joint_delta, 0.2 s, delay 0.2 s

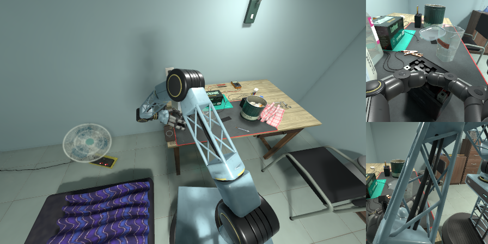R joints -27 55 24 91 -71 107 -117, 665 241 846, 26 -93 -25, -96 -28 2, 1, tips 0 -14 158, 30 108 170, 0 10 160, -30 106 171. Torso joints 348. Base. Head 2 48. Camera 19 206 1498, 67 2 -74, 3 -100 0

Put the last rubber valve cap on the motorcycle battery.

R499503499499500499502499t500502499i500500500m500497498r500500500 B500500500 E500500
